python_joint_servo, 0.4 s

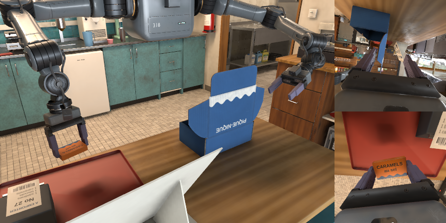R joints 90 92 -112 104 -61 -5 -93, 351 -547 116, 13 2 -99, 23 -97 0, 84. L joints 66 56 -83 77 -49 47 29, 532 228 190, 0 -88 -47, 100 0 1, 80. Torso joints 558. Base. Camera 1086 -636 537, -78 47 -41, 53 85 -2
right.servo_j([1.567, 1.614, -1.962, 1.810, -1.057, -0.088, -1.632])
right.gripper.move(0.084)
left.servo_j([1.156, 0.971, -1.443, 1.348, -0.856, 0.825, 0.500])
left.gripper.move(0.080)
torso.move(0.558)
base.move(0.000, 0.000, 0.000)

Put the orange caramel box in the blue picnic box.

right.servo_j([1.519, 1.476, -1.921, 1.988, -1.076, -0.163, -1.606])
right.gripper.move(0.075)
